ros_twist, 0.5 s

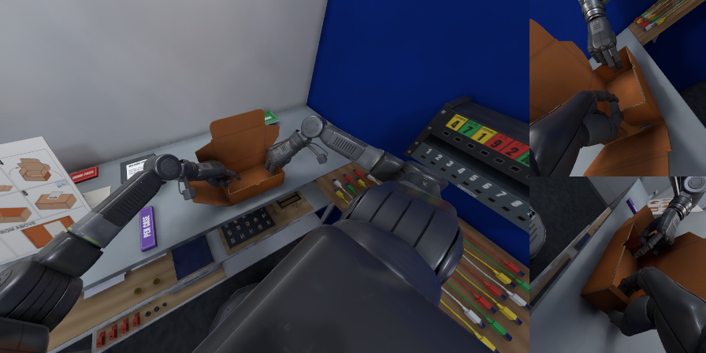R 374 -408 886, 26 -8 -96, 30 95 0, 4, tips 15 37 123, 23 56 124, 7 56 124, -10 42 58, -21 41 53. L 441 -205 886, -1 -17 -99, 8 98 -17, 0, tips 32 -78 94, 29 -110 122, 6 -40 64, -9 -38 59, -22 -38 55. Base. Head -42 49. Camera 59 -55 1403, 47 -44 -77, -67 -74 1

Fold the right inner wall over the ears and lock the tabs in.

right_twist: {linear: {x: 0.000, y: 0.002, z: -0.024}, angular: {x: 0.13, y: 0.33, z: 0.02}}
right_gripper: {position: 0.000}
right_thumb: {thumb_x: -0.002, thumb_y: -0.018, thumb_z: 0.009}
right_index: {index_x: 0.002, index_y: 0.010, index_z: 0.005}
right_middle: {middle_x: 0.000, middle_y: 0.010, middle_z: 0.006}
right_ring: {ring_x: -0.001, ring_y: 0.001, ring_z: -0.002}
right_little: {little_x: 0.000, little_y: 0.000, little_z: 0.000}
left_twist: {linear: {x: -0.004, y: 0.001, z: 0.007}, angular: {x: 0.00, y: 0.08, z: 0.00}}
left_gripper: {position: 0.000}
left_thumb: {thumb_x: 0.000, thumb_y: 0.000, thumb_z: 0.000}
left_index: {index_x: 0.000, index_y: 0.000, index_z: 0.000}
left_middle: {middle_x: 0.000, middle_y: 0.000, middle_z: 0.000}
left_ring: {ring_x: -0.002, ring_y: 0.001, ring_z: -0.001}
left_little: {little_x: 0.000, little_y: 0.000, little_z: 0.000}
cmd_vel: {linear: {x: 0.000, y: 0.000}, angular: {z: 0.000}}
head: {pan: 0.00, tilt: 0.00}
